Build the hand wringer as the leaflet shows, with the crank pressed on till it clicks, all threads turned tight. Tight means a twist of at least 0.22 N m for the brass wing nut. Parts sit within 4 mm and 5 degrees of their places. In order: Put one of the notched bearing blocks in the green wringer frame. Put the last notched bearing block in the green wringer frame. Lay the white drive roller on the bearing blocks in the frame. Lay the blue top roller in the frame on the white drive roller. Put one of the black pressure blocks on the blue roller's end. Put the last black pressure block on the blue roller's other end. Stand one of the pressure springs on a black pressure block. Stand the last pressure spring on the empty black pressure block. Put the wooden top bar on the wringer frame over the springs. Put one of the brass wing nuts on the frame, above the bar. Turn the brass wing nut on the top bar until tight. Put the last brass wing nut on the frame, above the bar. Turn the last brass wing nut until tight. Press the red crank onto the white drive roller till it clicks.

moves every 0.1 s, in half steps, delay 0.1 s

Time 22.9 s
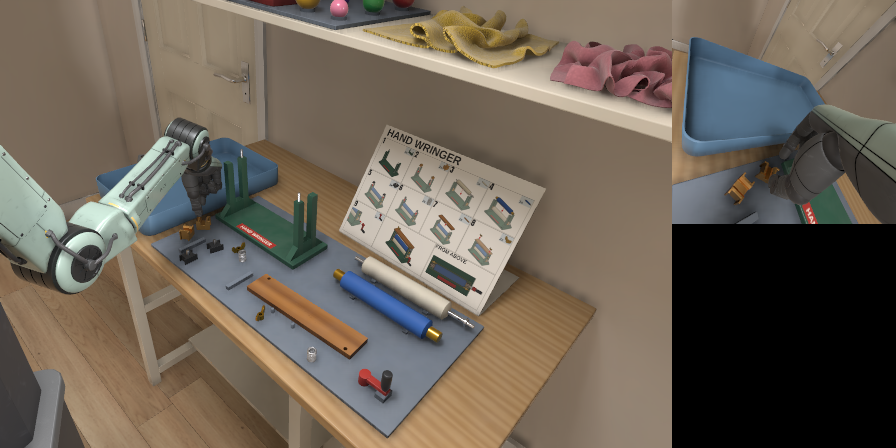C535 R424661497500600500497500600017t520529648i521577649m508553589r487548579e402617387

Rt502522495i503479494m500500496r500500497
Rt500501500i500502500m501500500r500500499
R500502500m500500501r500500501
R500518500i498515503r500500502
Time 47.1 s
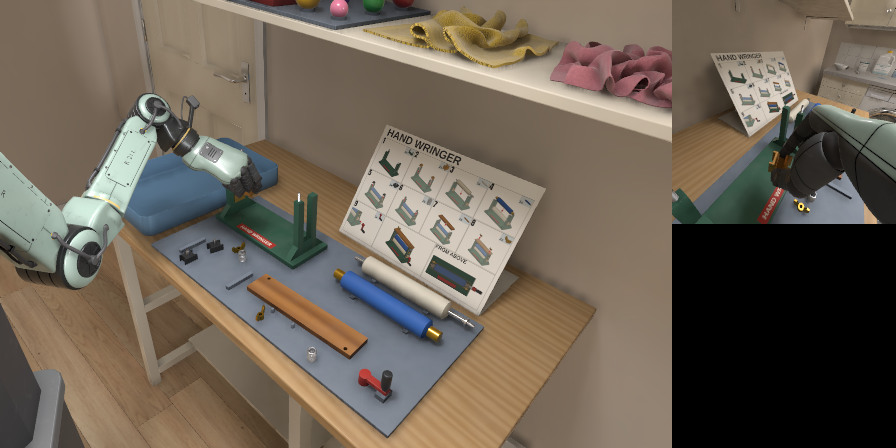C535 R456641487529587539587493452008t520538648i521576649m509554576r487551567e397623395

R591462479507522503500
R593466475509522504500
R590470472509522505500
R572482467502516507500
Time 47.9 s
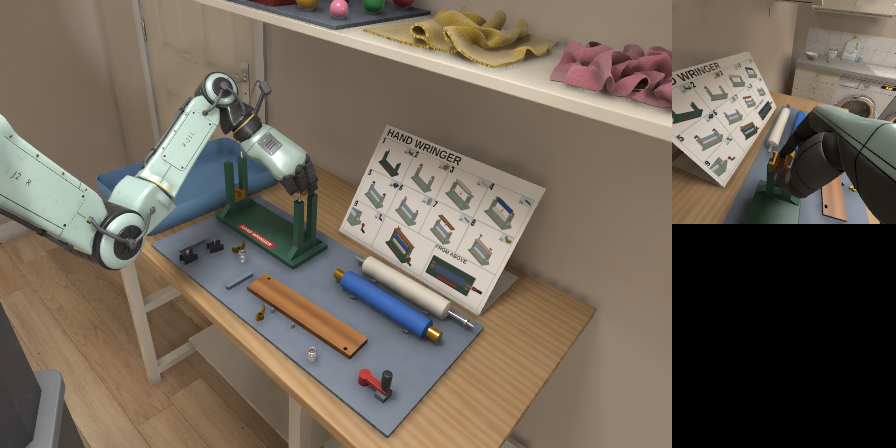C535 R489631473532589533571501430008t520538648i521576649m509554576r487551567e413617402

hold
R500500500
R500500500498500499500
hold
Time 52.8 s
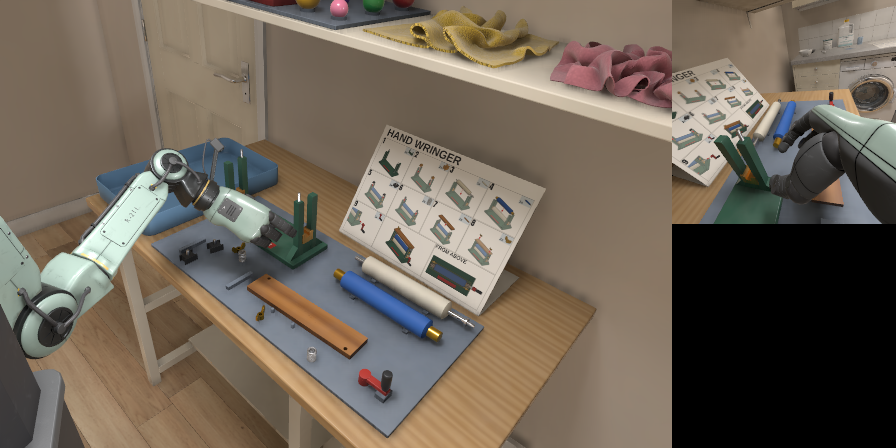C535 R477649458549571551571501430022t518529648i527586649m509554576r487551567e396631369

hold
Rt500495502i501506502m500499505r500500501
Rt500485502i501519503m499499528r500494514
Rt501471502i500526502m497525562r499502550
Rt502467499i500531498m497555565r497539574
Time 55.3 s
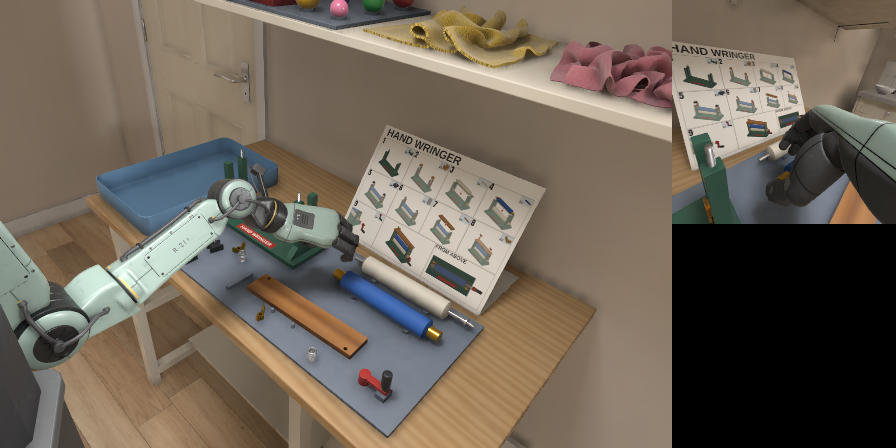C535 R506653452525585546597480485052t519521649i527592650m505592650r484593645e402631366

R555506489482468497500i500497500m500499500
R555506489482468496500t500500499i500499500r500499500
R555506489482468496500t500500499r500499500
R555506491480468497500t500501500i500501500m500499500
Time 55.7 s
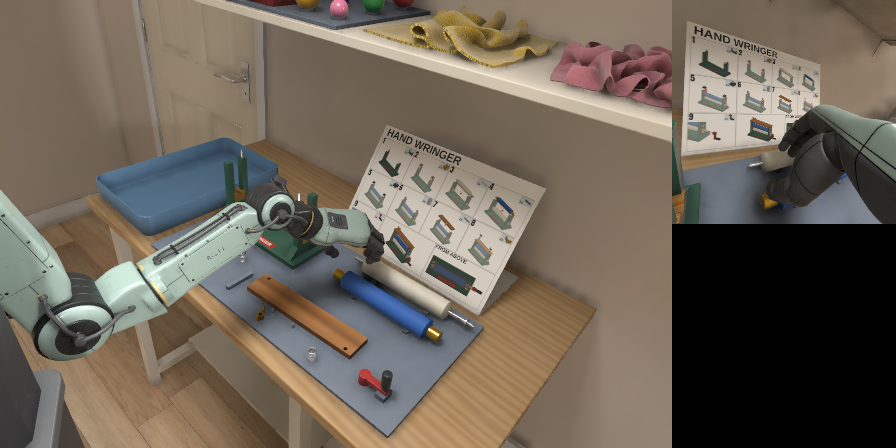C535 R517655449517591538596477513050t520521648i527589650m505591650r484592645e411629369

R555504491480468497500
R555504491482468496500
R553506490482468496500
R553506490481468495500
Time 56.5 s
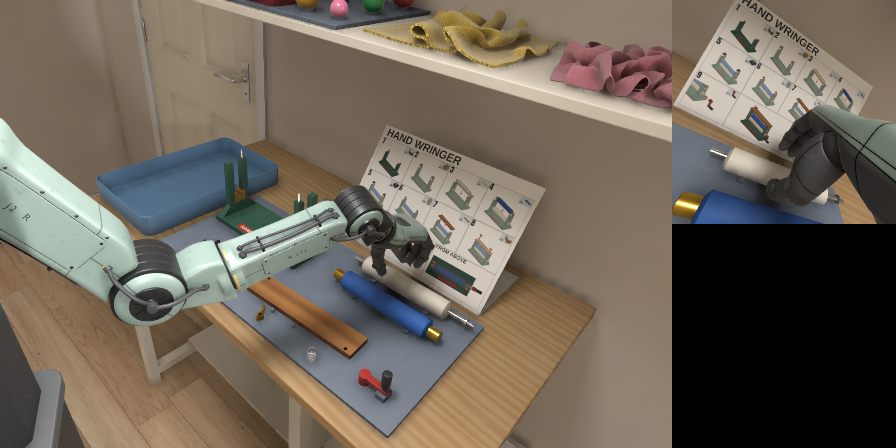C535 R541658445508598516576484563049t520522649i527590650m505590650r484591645e438618376

R537504493486478497500
R517502496494490498500
R503498499
R497498501500500500500
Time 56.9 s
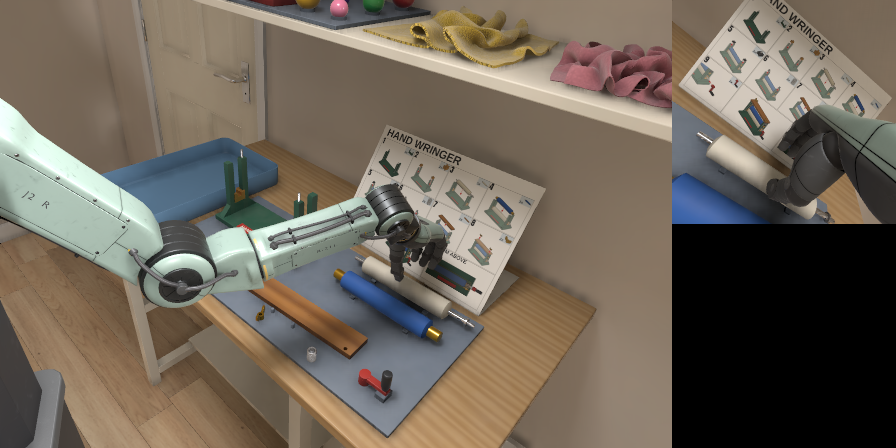C535 R548659443508599509566488574049t520522649i527590650m505590650r484591645e448610378

hold
hold
R501524498
R501546498501500498500
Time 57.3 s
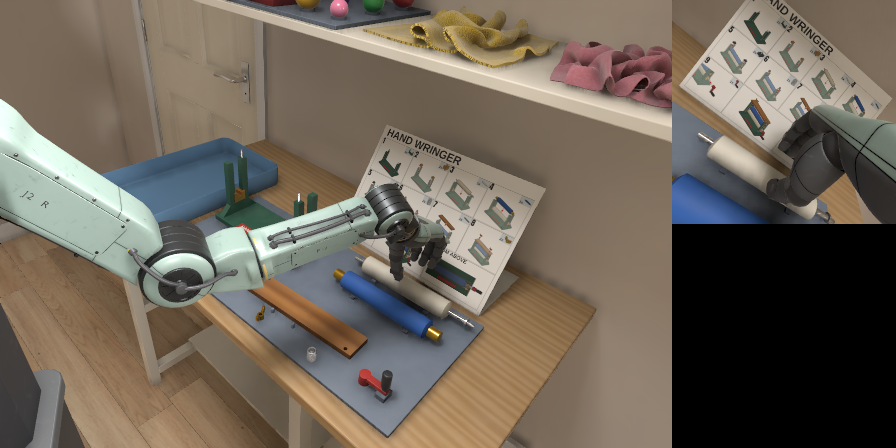C535 R548659444508599509566488574049t520522649i527590650m505590650r484591645e448610378

R501548498
R500536500
R500530500
R501526503
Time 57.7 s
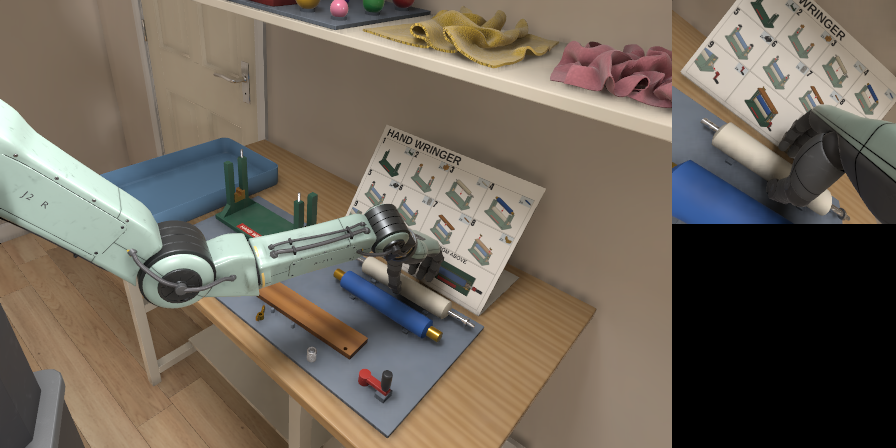C535 R548669443508599509566488574049t520522649i527590650m505590650r484591645e448611378

R501516503
hold
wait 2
Rt500502500i500498500m500498500r500499500
Rt500505500i500495500m500495500r500496500
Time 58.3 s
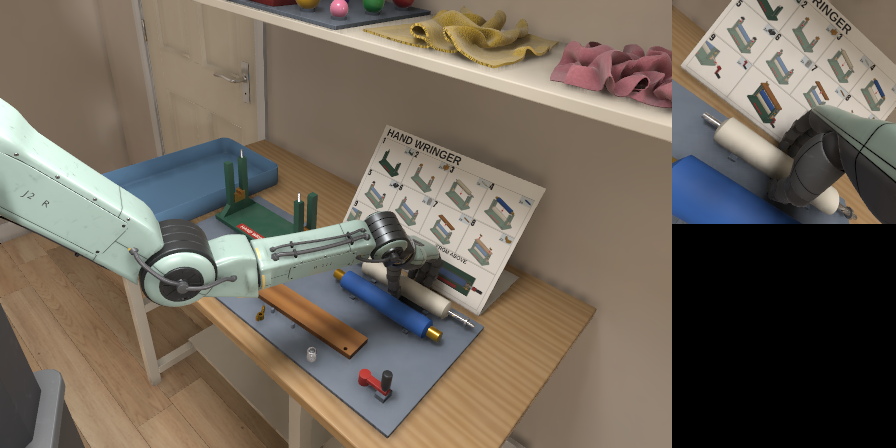C535 R548672444508599509566488574049t520522649i527590650m505590650r484591645e448610378

Ri500495500m500495500r500496500
Rt500499500i500495500m500495500r500496500
Rt500499500i500495500m500495500r500496500
Ri500495500m500495500r500496500
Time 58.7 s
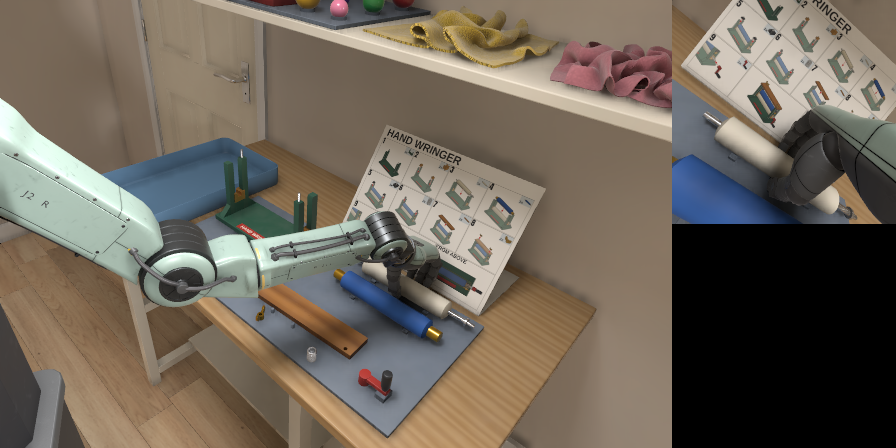C535 R548672443508599509566488574041t520524649i527585650m505585650r484587645e448610378

Ri500495500m500495500r500496500
Rt500502500i500499500m500499500r500496500
R499500497t501514498i500494499m500497499r500493500
Rt502526494i500488496m500494497
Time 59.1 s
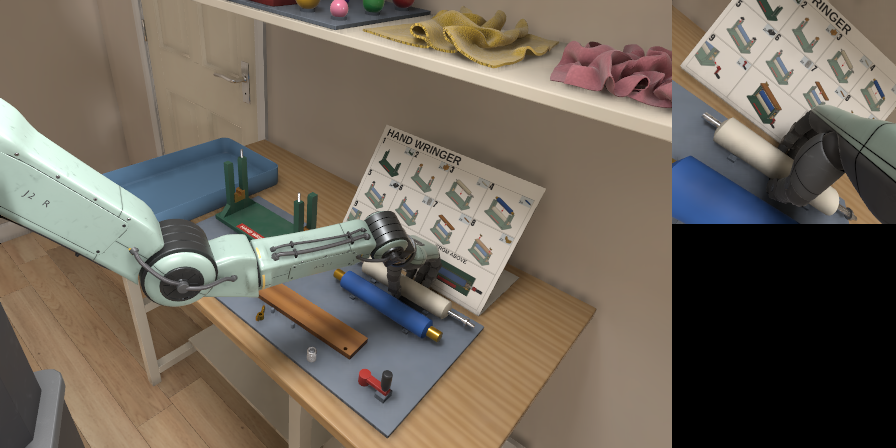C535 R548672444508599509566487574039t519522649i527581650m505581650r484582645e449610378

Rt503533490i500482494m500491496r500496499
Rt502532491r501495499
Rt502533491i499482495m500490497
hold
hold
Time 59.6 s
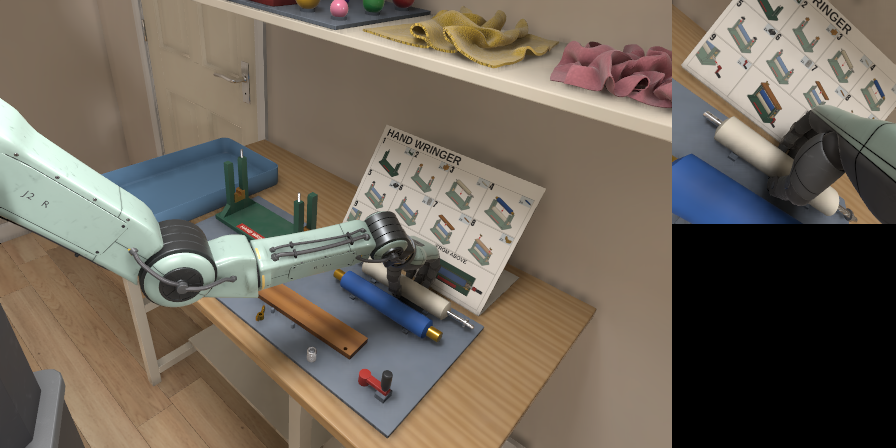C535 R548672443508599509566488574035t520525649i527580650m505580650r484580646e448610378

R500474500
R497448503
R488424510
R471414515501500498500
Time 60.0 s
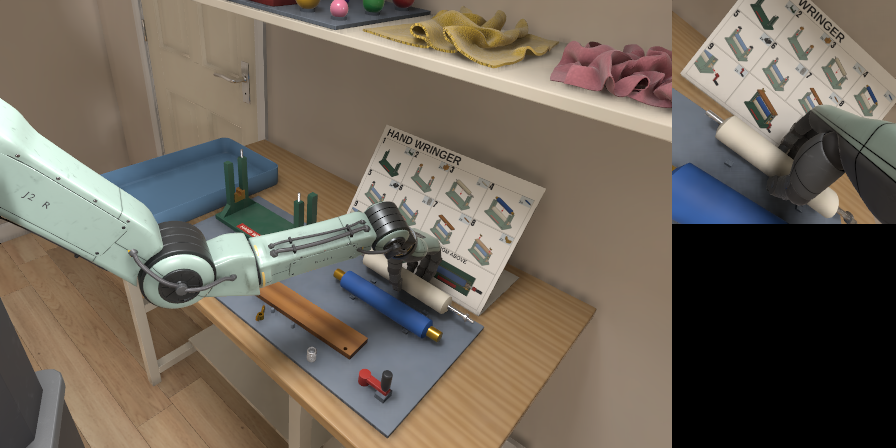C535 R547665444508599509566488574035t521525649i527580650m505580650r484579646e448611378

R457412522503500497500
R448414532503500497500
R442416534503500497500
R442416534505500498500
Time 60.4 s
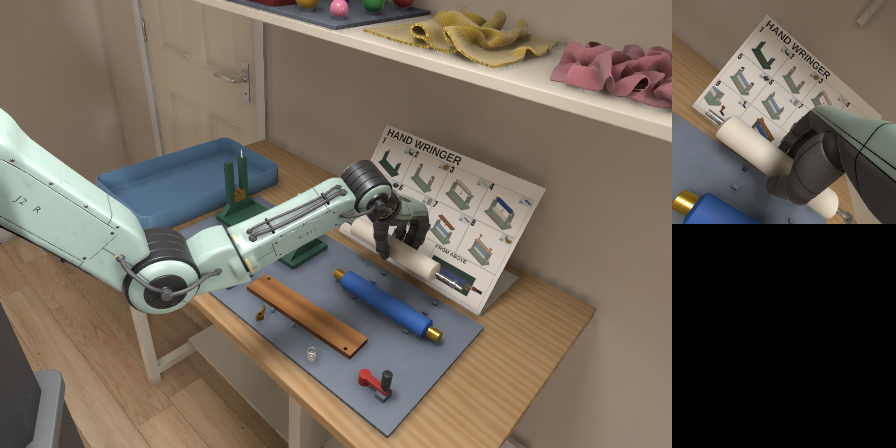C535 R538647449511599511566485573035t521525649i527580650m505580650r484579646e442615379

R442416534505500498500t500533490i500481494r500495498
R440416535503500497500
R436420538503500497500
R431428540505500498500
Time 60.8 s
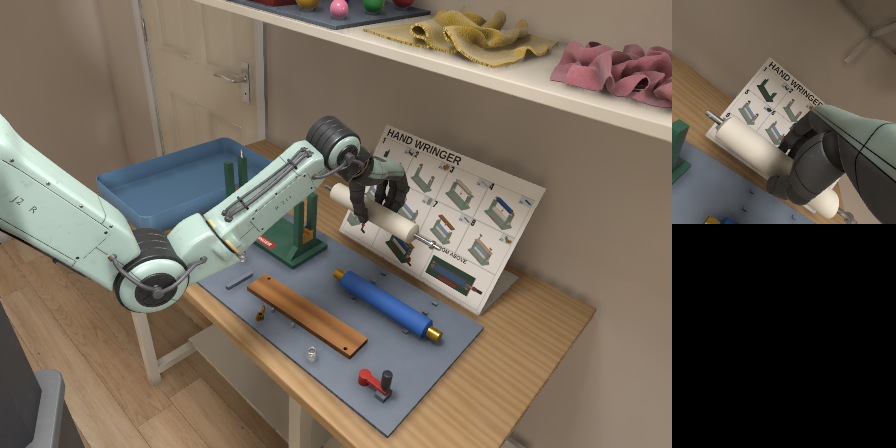C535 R525630457514598514566480573035t521525649i527580650m505579650r484578645e436617381

R425438545505500498500
R420448547503500497500
R415460549503498497500
R413472549503498497500
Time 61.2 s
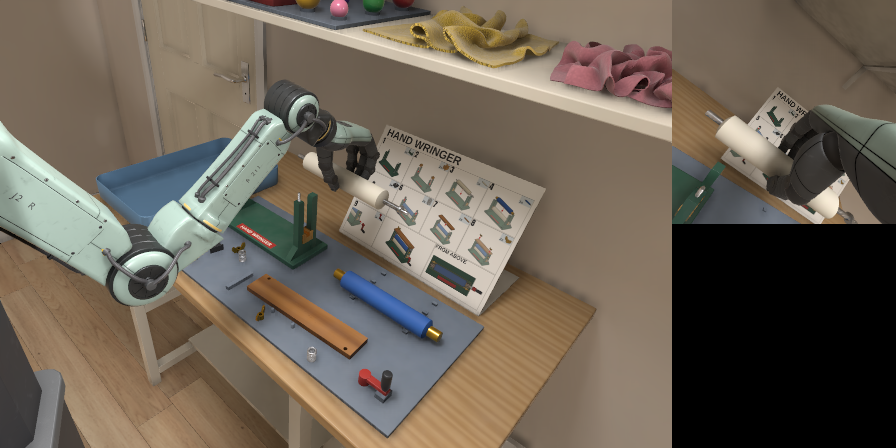C535 R509618467516597517565476572035t521525649i527580650m505579650r484578645e430618386

R413484550503500497500
R412490552505500498500t499533490i500482494m501491497r500496499
R410496552505500498500
R410500552504500495500
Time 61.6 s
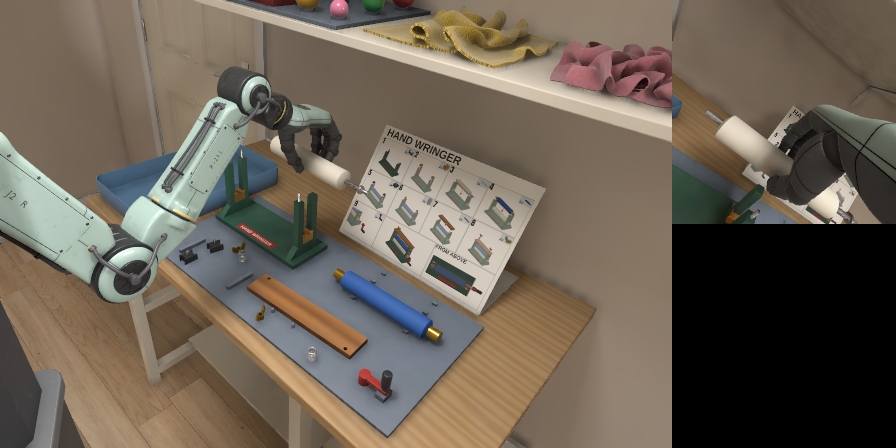C535 R489615479518596520565472571035t520525649i527580650m505579650r484578645e421621389

R413510550504498495500
R418526546503498497500
R437540536
R458550527503500499500
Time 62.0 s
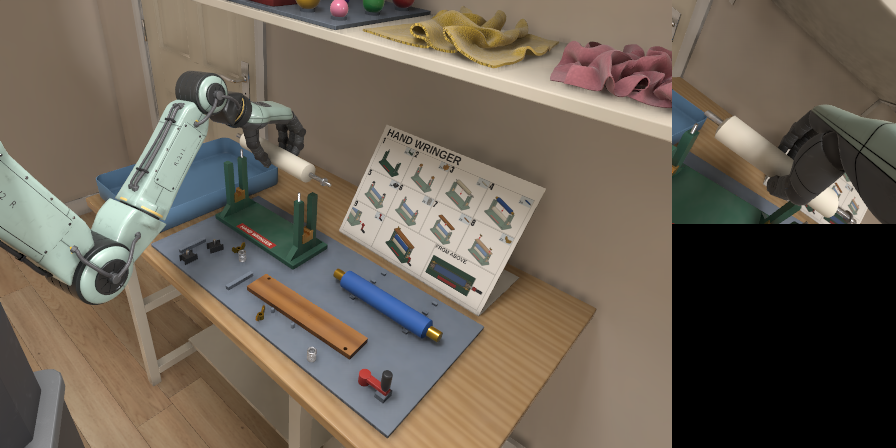C535 R471620490522595523563469571035t520525649i527579650m505579650r483579645e411623390

R481548516
R497540507
R501520503
hold
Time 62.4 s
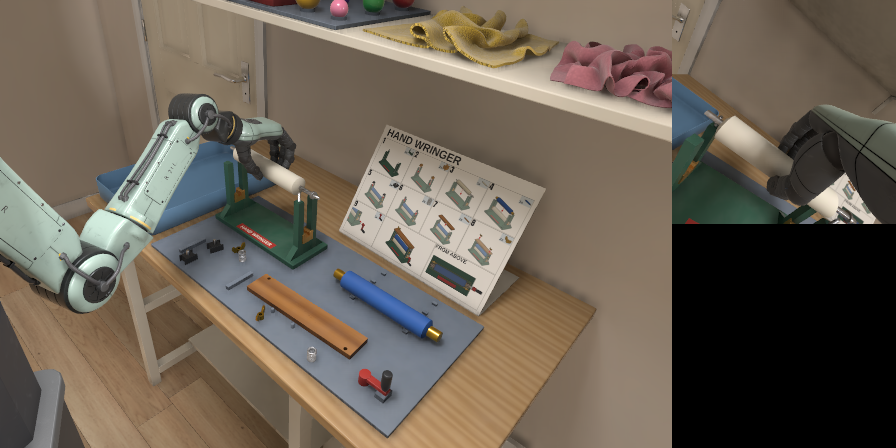C535 R467630493522595523564468570035t520525649i527579650m505579650r483579645e406625387

hold
Rt498533490
hold
hold
R502500501500496500500
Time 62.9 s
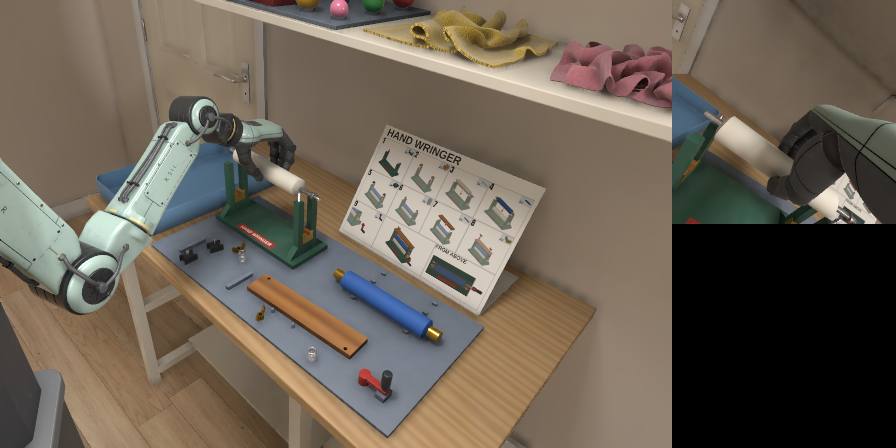C535 R467631493522595524563468570035t519525649i527579650m505579650r483579645e406626386

R501506503499494497500
R500512500
R500516500
R500524500
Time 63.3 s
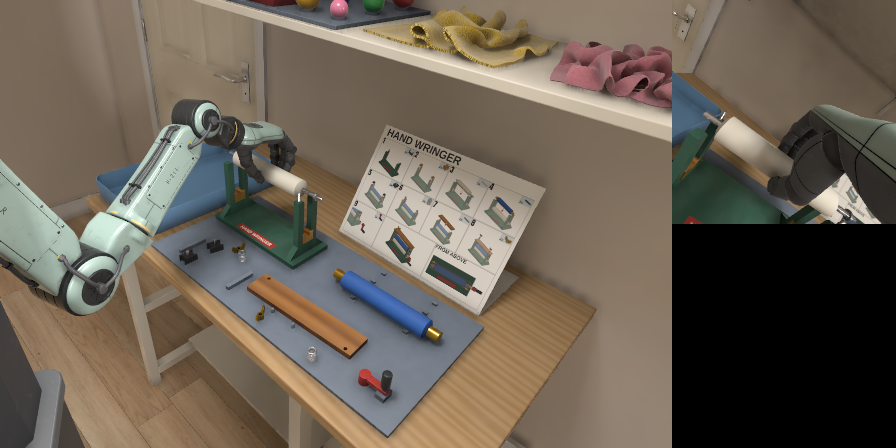C535 R468633494522595524561467572035t519525649i527579650m505580650r483579645e406626385

R499534497
R499544497
R498550499
R498554499
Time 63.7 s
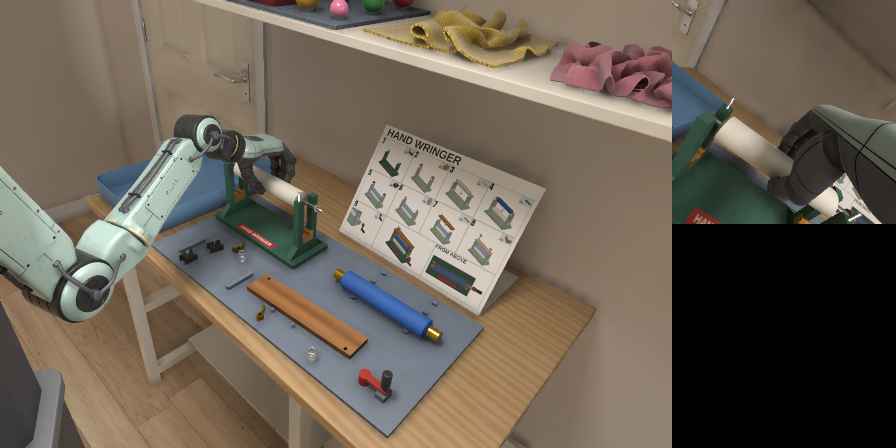C535 R468641494522595524561467572035t519525649i527579650m505580650r483579645e405627383

R498552499
R501550498
R499548497
R499536497
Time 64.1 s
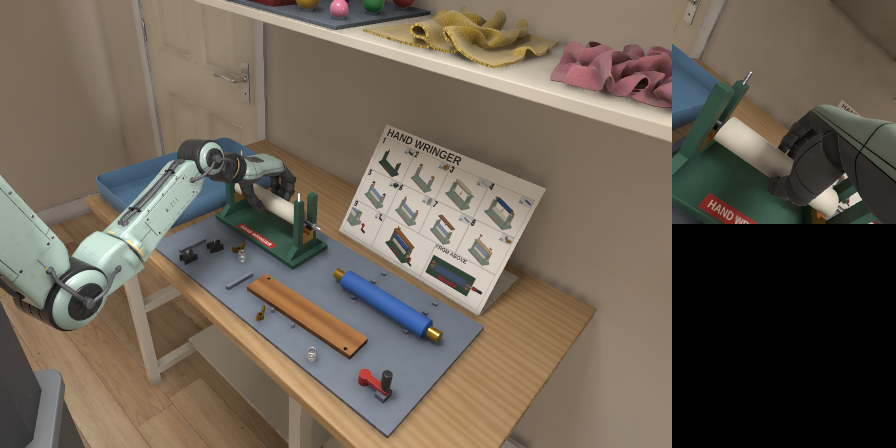C535 R468653494522595524561467572035t519525649i527579650m505580650r483579645e403628380

R498522499
R498508499
hold
hold
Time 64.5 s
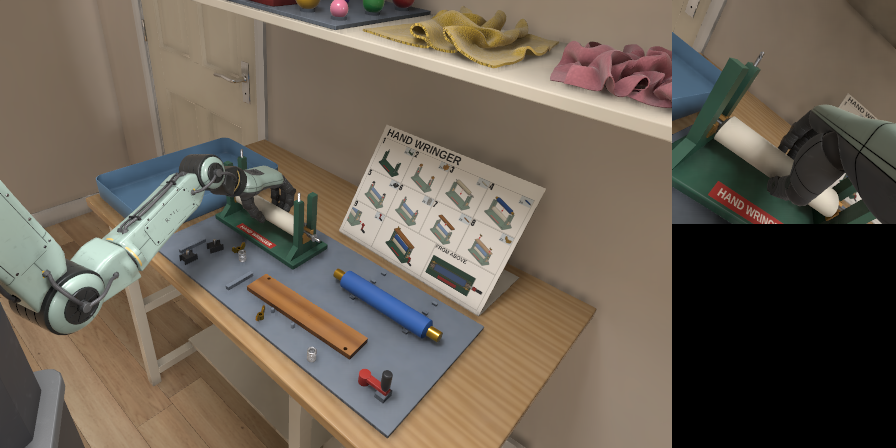C535 R468660494523594524561467572035t519525649i527579650m505579650r483579645e403628379

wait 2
R500502500t499527493i500486496m500493497r501496499
Rt499510498i500495499m500497499r500498500
R501500498t500499500i500501500m500501500r500501500
hold
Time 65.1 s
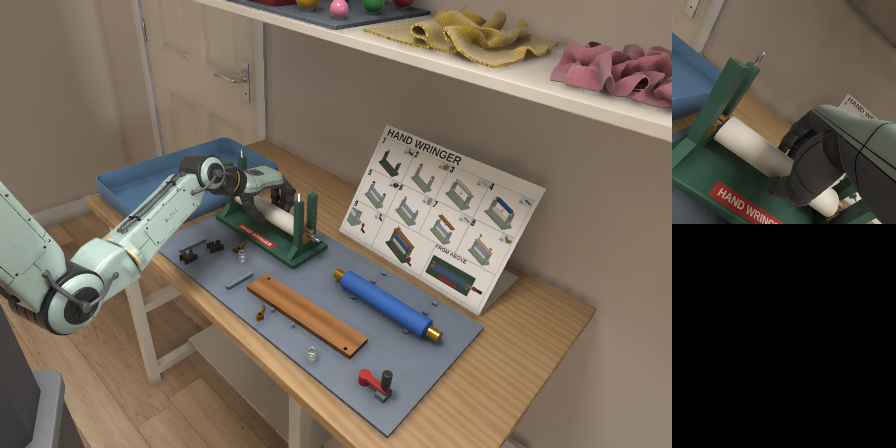C535 R468660494523594524561467572036t519524649i527580650m505580650r484579646e403628379

Ri500501500m500501500r500501500
Rt499500500i500501500m500501500r500501500
Rt500498500i500502500m500503500r500503500
R500500500t500496500i500507500m500508500r500508500
Ri500508500m500508500r500509500
Rt500500499i500506500
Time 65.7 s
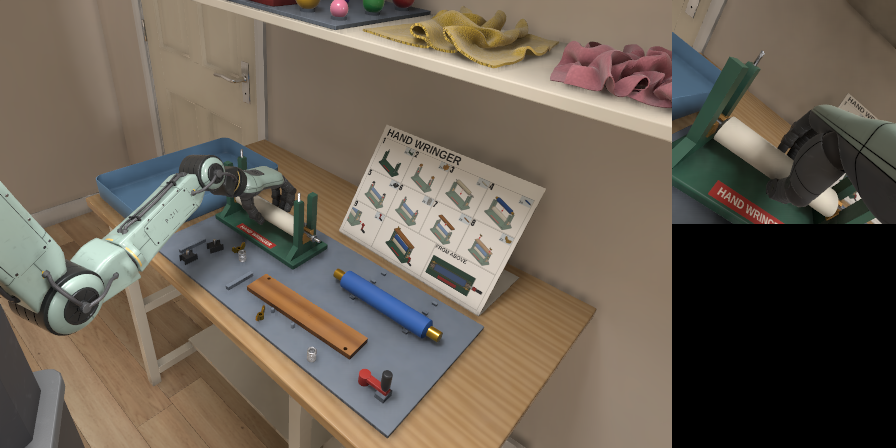C535 R468660493522594524561467572044t519521649i527584650m505584650r483584645e403628379

Rt500503500
Rt500503500
hold
Rt500501500
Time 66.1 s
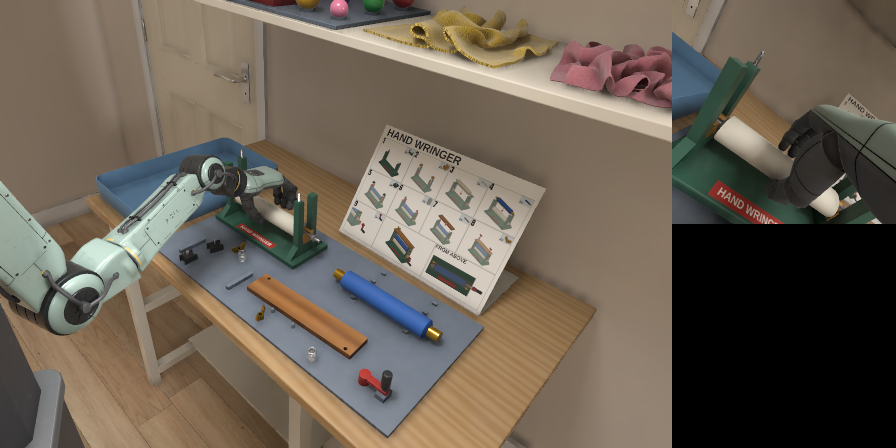C535 R468660494522594524561467572049t520521649i527590650m505590650r483590645e403628379

hold
hold
R494472493t500498500i500502500m500502500r500503500
R489444485
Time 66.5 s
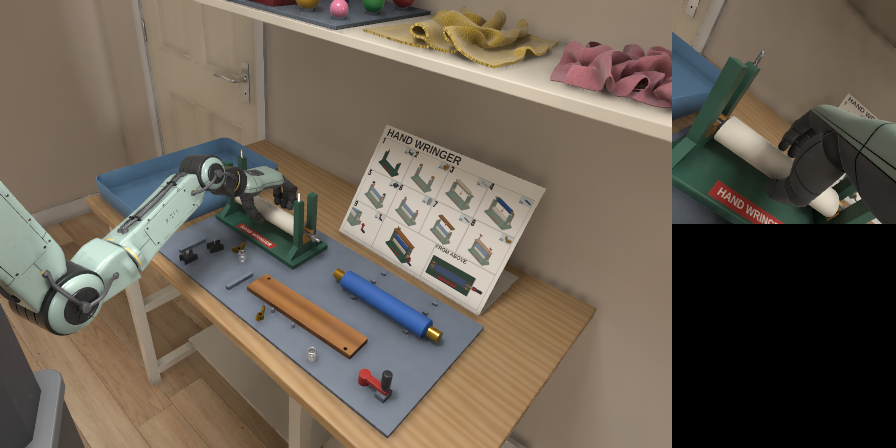C535 R468660494522594524561467572049t520522649i527590650m505590650r483590645e403628379

R495428474i500502500
R508424467
R533424457
R553428450
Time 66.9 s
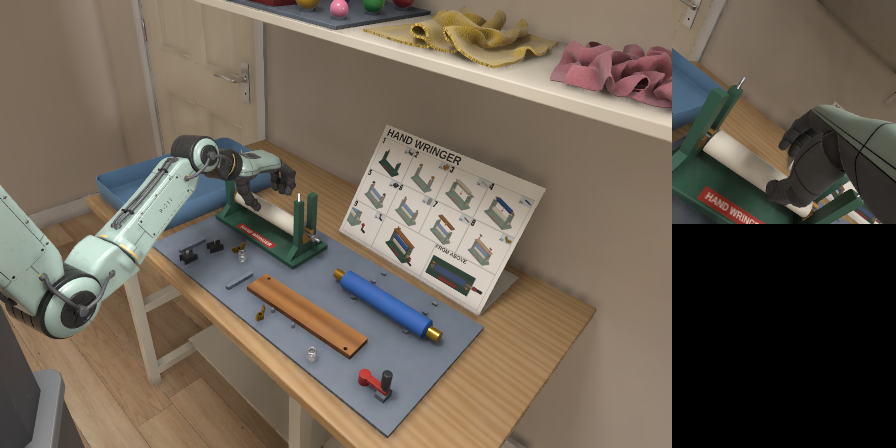C535 R467645488523594524561467572052t520520649i527592650m505592650r483593645e402629377

R562434444
R562438442
R566446439
R571454437500502500500
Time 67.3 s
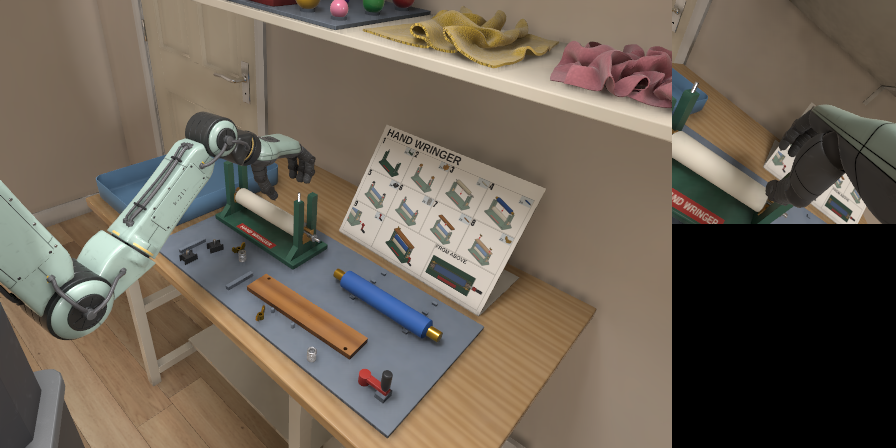C535 R480630477522594524561467572053t520520649i527592650m505592650r483593645e408628377

R574468434
R577480431
R578494429
R576506430500502500500
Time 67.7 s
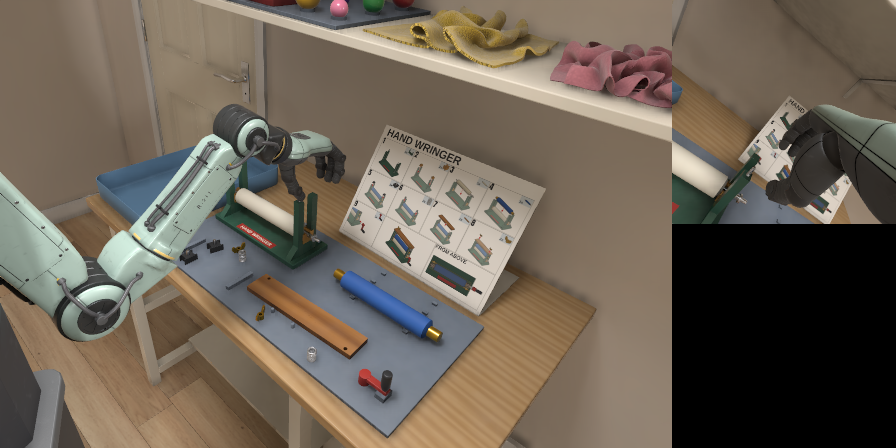C535 R496623462522594524562467572053t520520649i527592650m505592650r483593645e415627375

R573522431
R572536433
R566552439500502500500
R560566443
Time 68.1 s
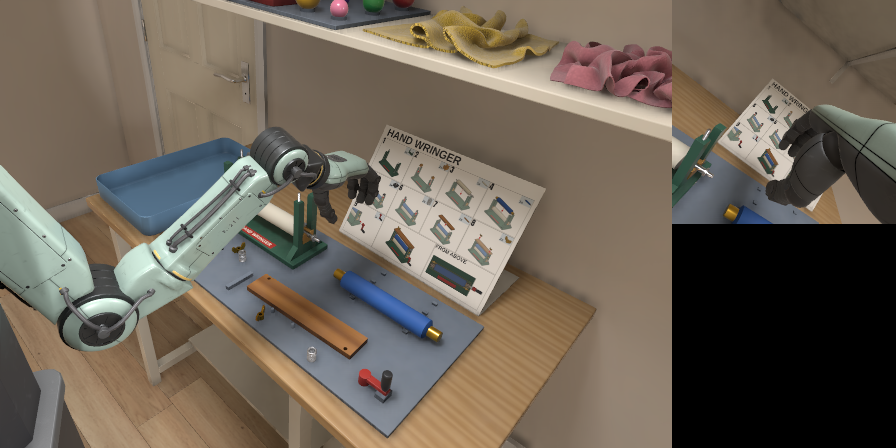C535 R512627447522594524562467571053t520520649i527592650m505592650r483593645e421626370

R553576451
R549580454
R547582456500502500500
R543580459
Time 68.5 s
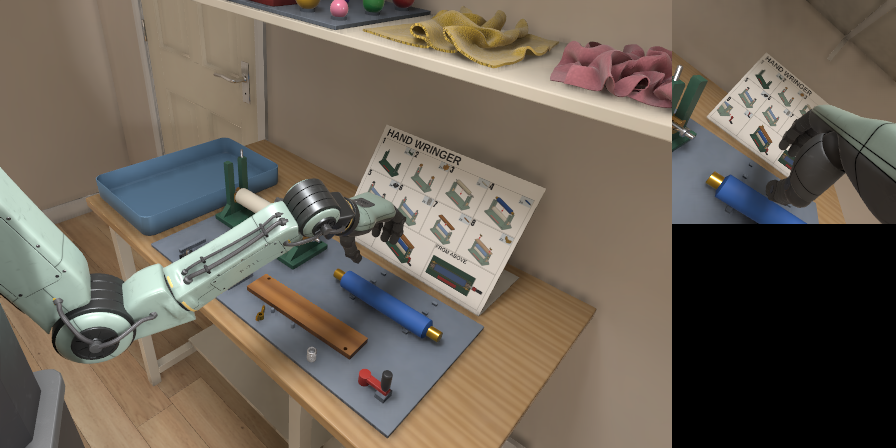C535 R525643435522594524563467571053t520520649i527592650m505592650r483593645e422627365

R534564466
R524544475
R513522488
hold
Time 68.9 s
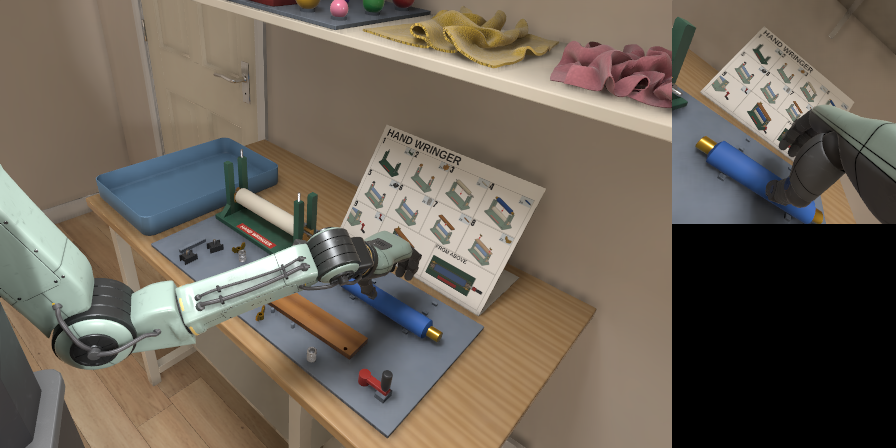C535 R533658428522594525563467570053t520520649i527592650m505592650r483593645e424626363

hold
hold
R500500500
R501512503
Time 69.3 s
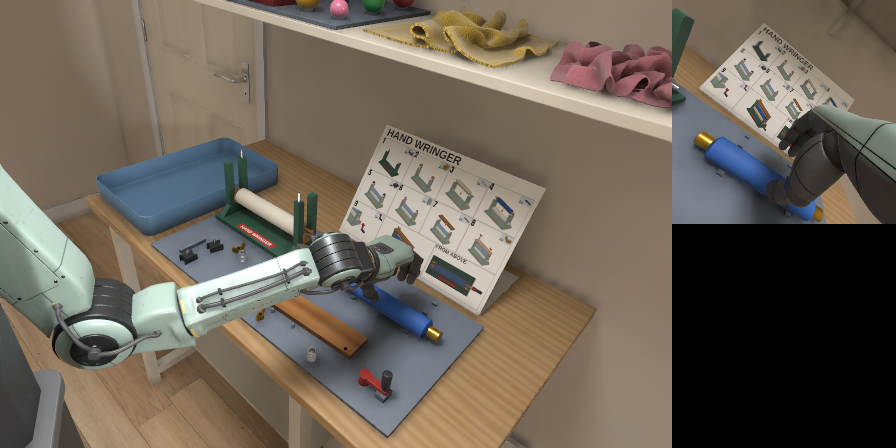C535 R533658427522594524563467570053t520520649i527592650m505592650r483593645e424626363

R502534505
R504546506
R504542506
R505532504500502500500
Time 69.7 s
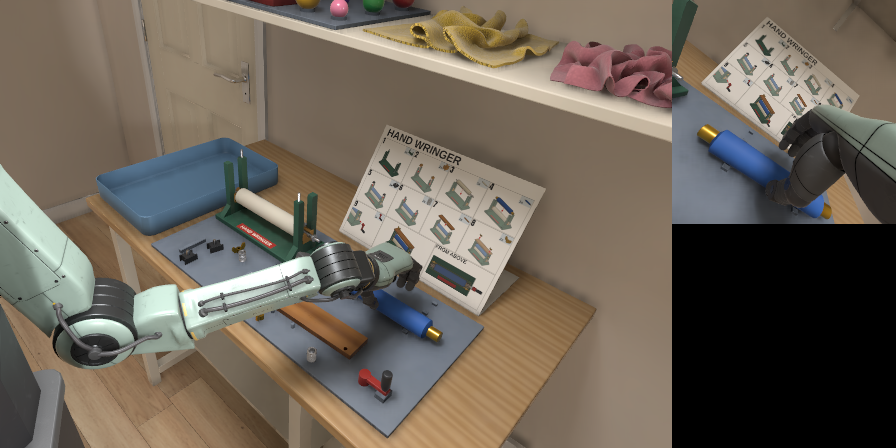C535 R534665428522595524563467570053t520520649i527592650m505592650r483593645e424626363

R503528503
R501522503
hold
hold
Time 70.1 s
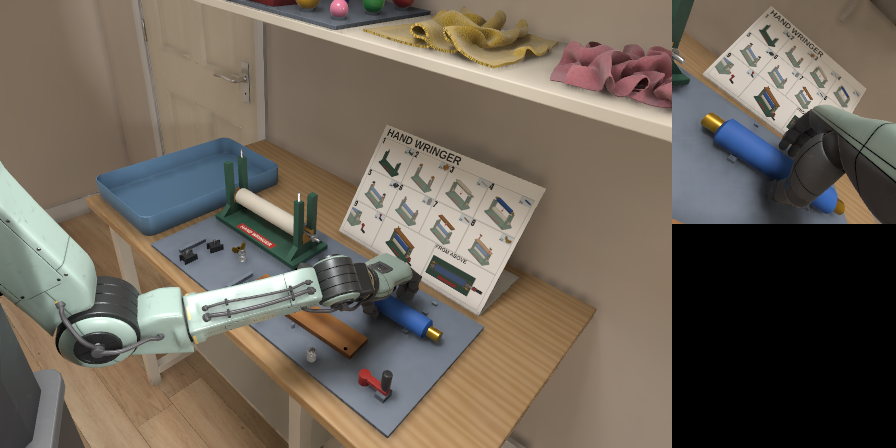C535 R535671429522595524564467570053t520520649i527592650m505592650r483593645e425626364

hold
hold
Rt500502500i500498500m500498500r500498500
R500502500t500506500i500495500m500494500r500495500
Ri500495500
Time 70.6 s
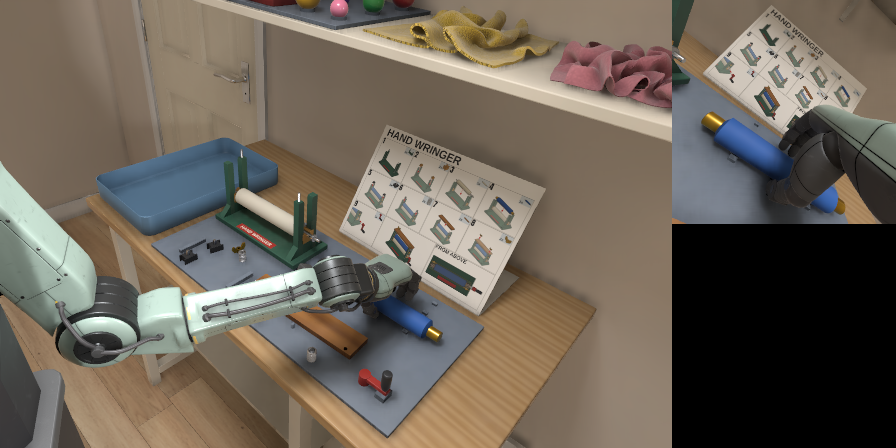C535 R535671429522595524564468570051t520521649i527591650m505591650r483592645e425626364

Rt500505500i500495500m500494500r500495500
Rt500499500i500495500m500494500r500495500
Rt500499500i500495500m500494500r500495500
Ri500495500m500494500r500495500
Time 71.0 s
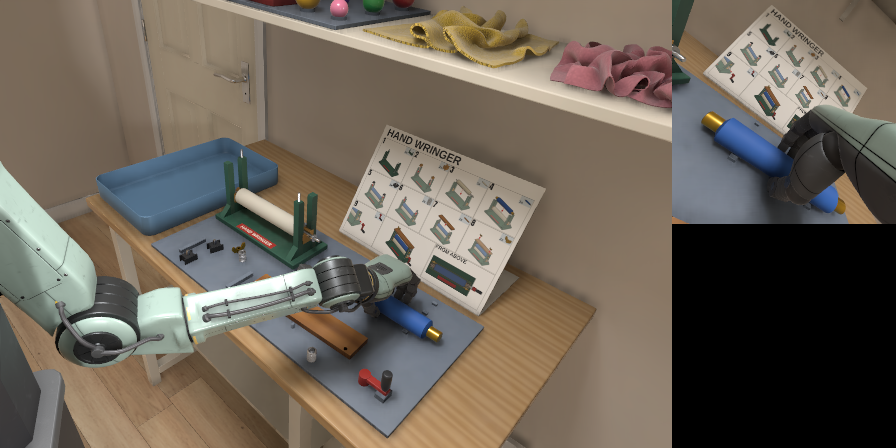C535 R535671429522595524564467570040t520524649i527584650m505583650r483585645e425626364

Ri500495500m500500499r500495500
Ri500494500r500495500
Rt501513498i500495499m500495499r500494500
Rt502525494i499489496m500491498r501497499
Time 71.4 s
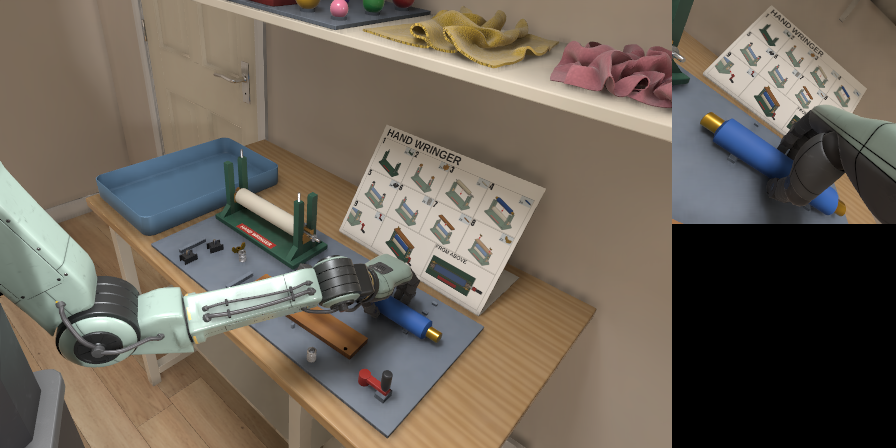C535 R535671429522594524564467570039t520523649i527580651m505582650r483580646e425626364

Rt503535490i499484494m501489497r501495498
Rr501494498
Ri500483495m501489497r500495499
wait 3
R500474500
